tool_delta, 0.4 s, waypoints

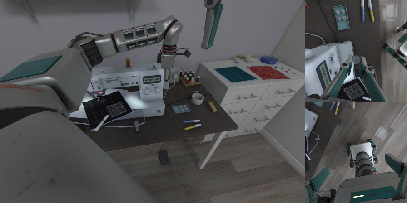R 154 72 174, 0 100 0, 80 0 -60, 144. L 74 379 572, 0 100 0, -16 0 -99, 18. Camera 661, 0 66 75, 100 0 0

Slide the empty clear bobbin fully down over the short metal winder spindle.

R500500500 L459458404500500500482
